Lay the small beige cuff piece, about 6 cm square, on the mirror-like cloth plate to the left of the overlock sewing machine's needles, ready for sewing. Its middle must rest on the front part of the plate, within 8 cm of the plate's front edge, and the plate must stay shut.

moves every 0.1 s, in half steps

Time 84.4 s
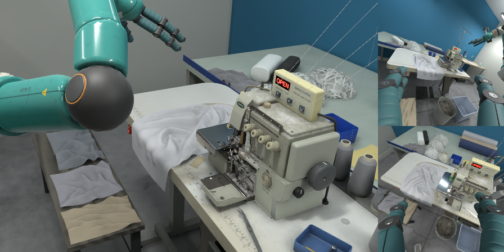C528 R483567467550573546578485439126t500425646i512574647m488574647e473562378 L354602525600506501504464407126t500575645i512426647m488426647e253652491

Rt500501500i500499500m500499500
R501506502496496498500t500505500i500495500m500495500
R505514504492490493500
R508528509484484488500t500504500i500496500m500496500
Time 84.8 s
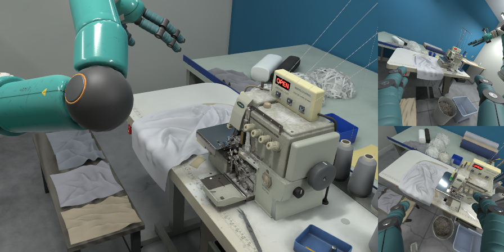C528 R484569468550573546580480444122t500430646i512569647m488569647e473562378 L354602525600506501504464407126t500575645i512426647m488426647e253652491

R511540515477476483500t500504500i500496500m500496500
R513554518469466478500i500496500m500496500
R516566521464458472500t500503500i500496500m500496500
R518574524458454471500t500503500i500496500m500496500
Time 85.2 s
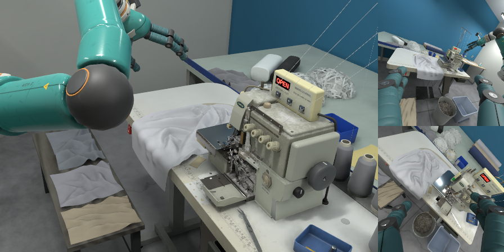C528 R487582472552575541586455475113t500433646i512564647m488564647e473562378 L354602525600506502504464407126t500575645i512426647m488426647e253652491

R517576525456452472500i500496500m500496500
R515576526456450472500t500503500
R515576526455450473500t500503499i500497499m500497499e518496529
R515578526456450475500t500503499i500497499m500497499e522500538
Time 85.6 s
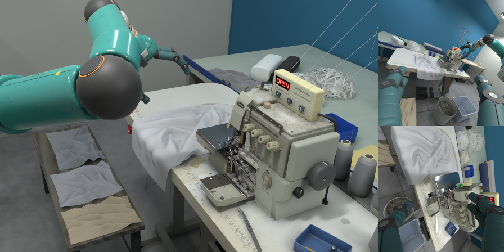C528 R490599478553577535574438525105t500437646i512560647m488560647e476560383 L354602525600506502504464407126t500575645i512426647m488426647e253652491

R516578528454450476500t500503500i500496500m500496500
R518578527454448476500t500503500i500495500m500495500
R517576525455448477500t500504500i500494500m500494500
R517576525454448480500t500504500
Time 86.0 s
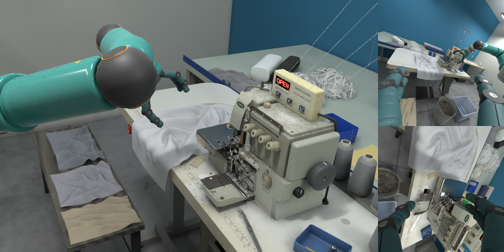C528 R494616483554579529544444570096t500441645i512554646m488554646e481560393 L354602525600506502504464407126t500575645i512426647m488426647e253652491

R519576526452448481500t500504500i500495500m500495500
R521578525452448481500t500503500i500495500m500495500
R523576524452448481500t500503500i500494500m500494500
R524574523453448483500t500504500i500495500m500495500
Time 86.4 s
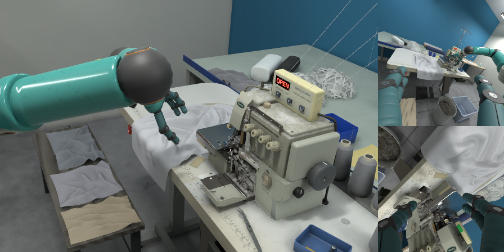C528 R498633489555580522505471596087t500445645i512549646m488549646e486564405 L354602525600506502504464407126t500575645i512426647m488426647e253652491

R526572522454448484500t500504500i500495500m500495500
R528566516461456488500t500505500i500495500m500495500
R526556513467464491500t500504500i500495500m500495500
R522542511478476494500t500504500i500495500m500495500
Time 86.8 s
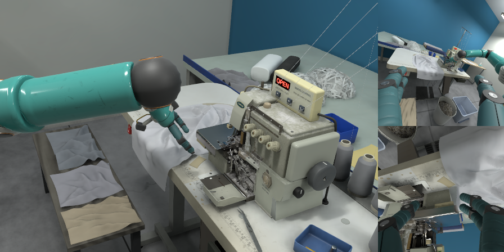C528 R504646492556581517473499596076t500450645i512543646m488543646e490570414 L354602525600506502504464407126t500575645i512426647m488426647e253652491

R518530508t500504500i500495500m500495500
R514520504t500505500i500495500m500495500
Ri500495500m500495500
Rt500504500i500495500m500495500
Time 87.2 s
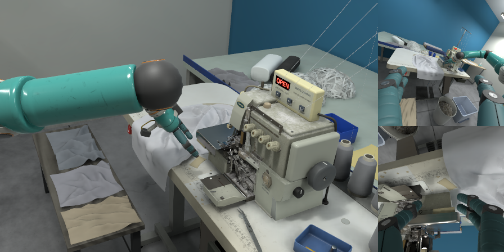C528 R506650493556581517471500596066t500455645i512538646m488538646e490572416 L354602525600506501504464407126t500575645i512426647m488426647e253652491

Rt500505500i500495500m500495500
Rt500505500i500495500m500495500
Rt500505500i500495500m500495500
Rt500505500i500495500m500495500
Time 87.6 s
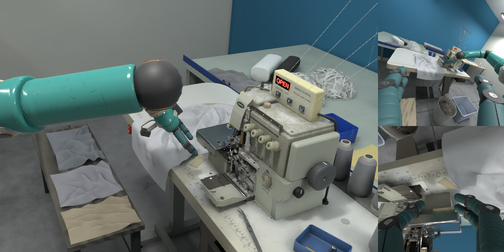C528 R506650493556581517471500596055t500460645i512533646m488533646e490572416 L354602525600506501504464407126t500575645i512426647m488426647e253652491

Rt500505500i500495500m500495500
Rt500505500i500495500m500495500
Rt500505500i500495500m500495500
Rt500505500i500495500m500495500
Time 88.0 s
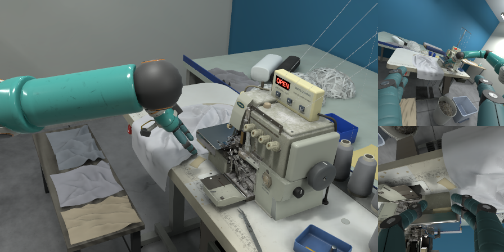C528 R506650493556581517471500596044t500466645i512527646m488527646e490572416 L354602525600506501504464407126t500575645i512426647m488426647e253652491

Rt500505500i500495500m500495500
Rt500505500i500495500m500495500
Rt500505500i500495500m500495500
Rt500505500i500495500m500495500
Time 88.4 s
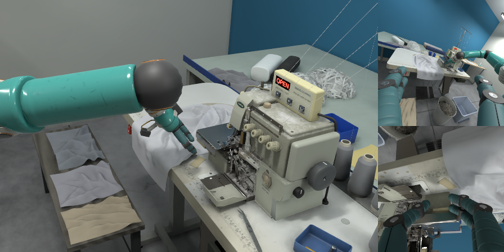C528 R506650493556581517471500596033t500471645i512522646m488522646e490572416 L354602525600506501504464407126t500575645i512426647m488426647e253652491

Rt500505500i500495500m500495500
Rt500505500i500495500m500495500
Rt500505500i500495500m500495500
Rt500505500i500495500m500495500
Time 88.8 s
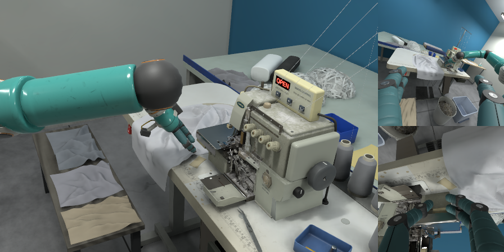C528 R506650493556581517471500596022t500477645i512516647m488516647e490572416 L354602525600506501504464407126t500575645i512426647m488426647e253652491

Rt500505500i500495500m500495500
Rt500505500i500495500m500495500
Rt500505500i500495500m500495500
Rt500505500i500495500m500495500
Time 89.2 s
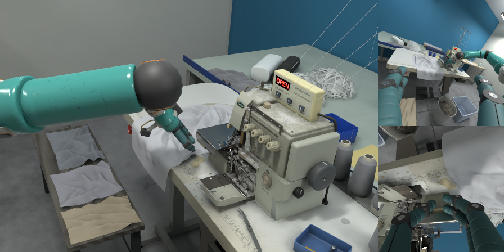C528 R506650493556581517471500596011t500483645i512511647m488511647e490572416 L354602525600506501504464407126t500575645i512426647m488426647e253652491

Rt500505500i500495500m500495500
Rt500505500i500495500m500495500
Rt500505500i500495500m500495500
R500504500t500505500
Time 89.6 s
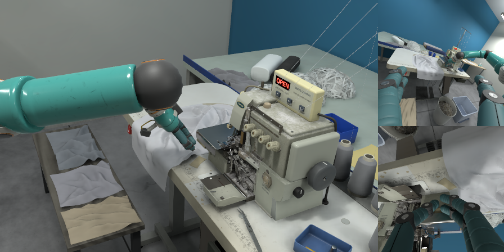C528 R506650493556581517471500596000t500489645i512505647m488505647e490572416 L354602525600506501504464407126t500575645i512426647m488426647e253652491

R498514501t500505500i500498500m500498500
R500524504t500505500
R505528509t500502499i500498499m500498499
R511526512t500504498i500496498m500496498
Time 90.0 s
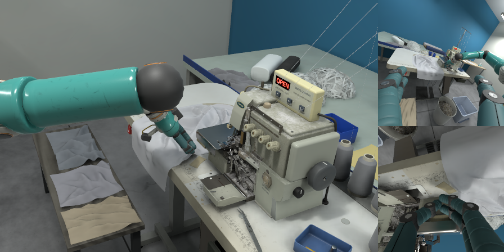C528 R507655494556581517471500596000t500493645i512504647m488504647e491575418 L354602525600506501504464407126t500575645i512426647m488426647e253652491

R517522513t500507496i500493497m500493497
R519514512t500510495i500492496m500492496
R516508512t500504499i500497499m500497499
R514504508t500501500i500499500m500499500
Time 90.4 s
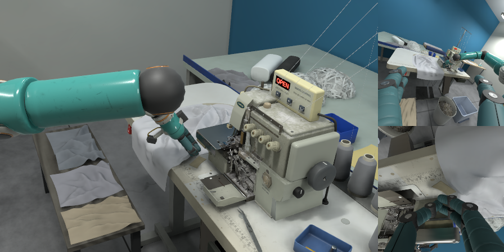C528 R511657497556581517471500596000t500494645i512502646m488502646e492577421 L354602525600506501504464407126t500575645i512426647m488426647e253652491

R509504504
R503504501
R497502495i500499499m500499499
R489502488500502504500
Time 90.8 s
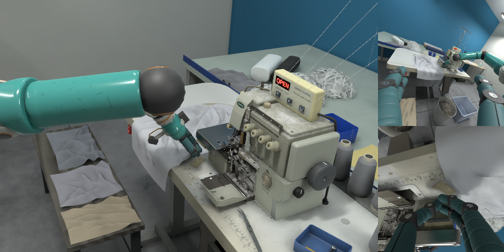C528 R511658497556581517471500596000t500493645i512503646m488503646e492577421 L354602525600506501504464407126t500575645i512426647m488426647e253652491

R479502480499504510500
R475500475496508514500
R477500472495512519500
R480500468496512525500
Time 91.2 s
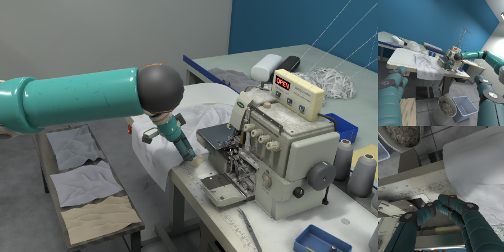C528 R506659492548587512477500597000t500494645i512503646m488503646e491575418 L354602525600506501504464407126t500575645i512426647m488426647e253652491

R484500463496512525500
R488500463495512524500
R495500464497510520500
R500500468498508513500
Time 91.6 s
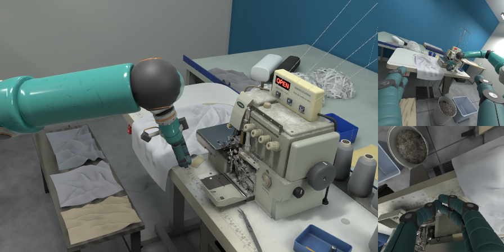C528 R503659483533594505486499599000t500494645i512503646m488503646e490571413 L354602525600506501504464407126t500575645i512426647m488426647e253652491

R502502476499504507500
R501502486
hold
hold
hold
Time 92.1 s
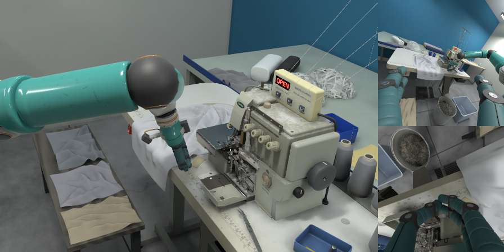C528 R503659480531595505487499599000t500494645i512503646m488503646e489569410 L354602525600506501504464407126t500575645i512426647m488426647e253652491

R503502510500498496500
R505506520501496490500
R509508532502492483500
R514510540503488477500
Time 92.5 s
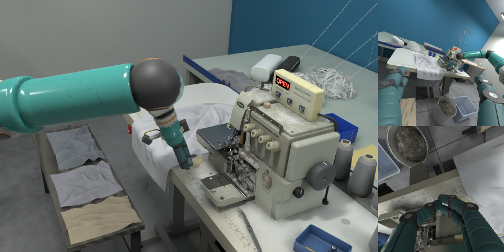C528 R505660484537593507484500599000t500494645i512503646m488503646e490571413 L354602525600506501504464407126t500575645i512426647m488426647e253652491

R519510546504486475500
R521510545504486475500
R520510539503488477500
R517510530504490482500
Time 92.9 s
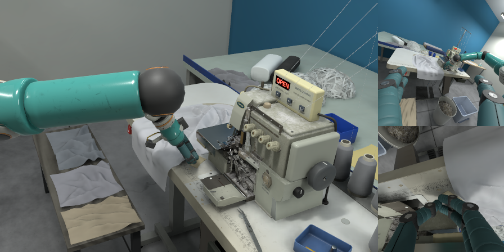C528 R509662494552584514474500597000t500494645i512503646m488503646e492578420 L354602525600506502504464407126t500575645i512426647m488426647e253652491

R512510521502494487500
R510508513
R508508507501500497500
R506506506
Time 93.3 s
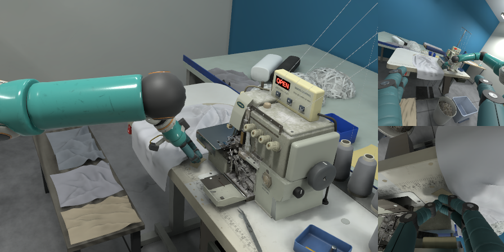C528 R512664497556581516472501596000t500494645i512503646m488503646e492581423 L354602525600506502504464407126t500575645i512426647m488426647e253652491

R502504503
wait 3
R500502500
hold
R500502500i500497499m500497499
Rt500505497i500495498m500494498
Rt500509496i500492497m500491497
Ri500492497m500492497
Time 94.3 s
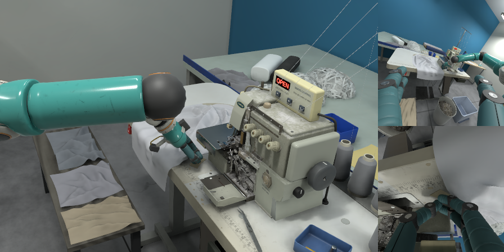C528 R512665498557581516472501596000t500494644i512501645m488501646e492581423 L354602525600506501504464407126t500575645i512426647m488426647e253652491

Rt500508496
hold
Rt500508496i500493497
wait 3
R499502498
R494502494501498502500
R489502488500500504500
R480502481498504508500
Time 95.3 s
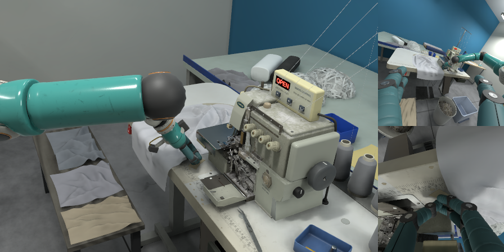C528 R511665496555582517471500596000t500494644i512501646m488501646e492580422 L354602525600506501504464407126t500575645i512426647m488426647e253652491

R476502477498506513500
R477502472496510518500
R477502467495512524500
R482500464494514526500
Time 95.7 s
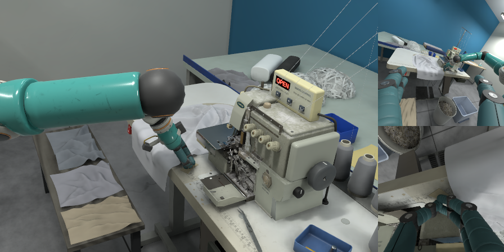C528 R505665490546588511478500598000t500494644i512501645m488501646e492577419 L354602525600506501504464407126t500575645i512426647m488426647e253652491

R488500463494514526500
R494498462496510521500
R499498466499508514500
R501500474499504507500
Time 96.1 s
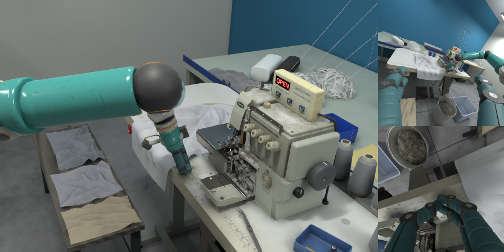C528 R503665482532595505486500599000t500495644i512501646m488501646e490572414 L354602525600506501504464407126t500575645i512426647m488426647e253652491

R502502483499502503500
R502502492
Rt500506497i500496498m500496498
Rt500501500i500501500m500500499
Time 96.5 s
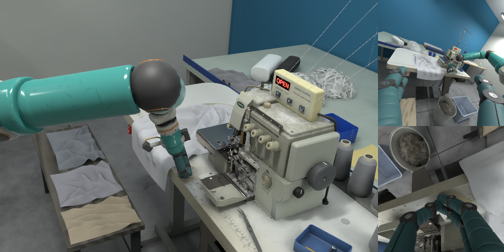C528 R504665480531595504487500599000t500494645i512502646m488502646e490571412 L354602525600506501504464407126t500575645i512426647m488426647e253652491

R500500500t500499500i500502500m500501500
Rt500500499i500501500
Rt500501499
R501498502i500499500
R501492506t500502500
R501488513
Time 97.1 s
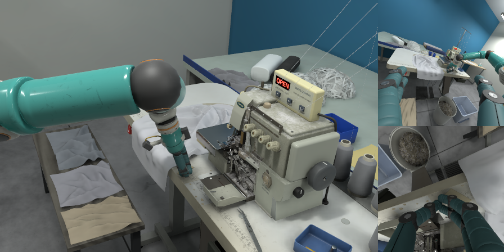C528 R504664480531595504487500599000t500493645i512502646m488502646e490571412 L354602525600506501504464407126t500575645i512426647m488426647e253652491

R500492528
R500498537
R502508531
R502512520
